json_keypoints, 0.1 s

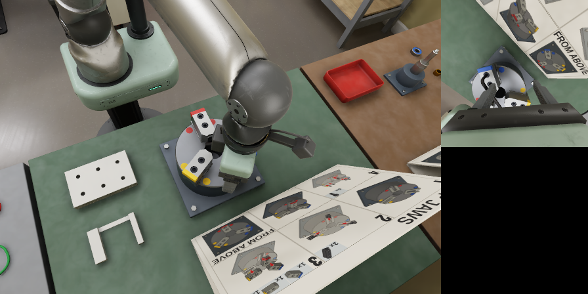R 552 148 151, 0 0 -100, 77 -64 0, 80. Base. Camera 692 3 618, -36 27 -89, 45 89 9
{"arm": {"points": [552.0, 147.6, 270.6, 513.5, 180.1, 150.8, 590.4, 116.3, 150.5]}, "base": [0.0, 0.0, 0.000]}

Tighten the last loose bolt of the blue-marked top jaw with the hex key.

{"arm": {"points": [527.3, 167.6, 270.6, 487.9, 199.1, 150.8, 566.5, 137.3, 150.5]}, "base": [-0.1, 0.1, 0.000]}
